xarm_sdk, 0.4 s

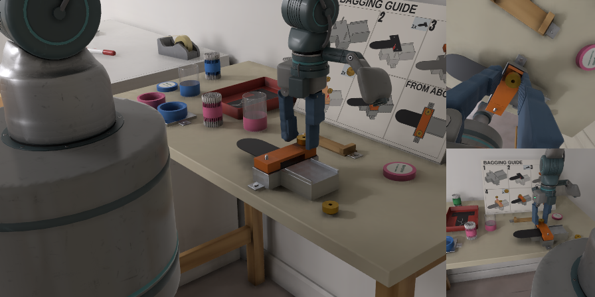R 476 -102 62, 0 0 -100, 7 -100 0, 35. Camera -359 -749 514, 63 67 -40, 71 -70 -6
arm.set_servo_cartesian([476.2, -102.1, 62.0, 180.0, 0.0, 3.9])
arm.set_gripper_position(331)

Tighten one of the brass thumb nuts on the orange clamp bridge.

arm.set_servo_cartesian([482.6, -101.9, 63.5, 180.1, 0.1, 28.7])
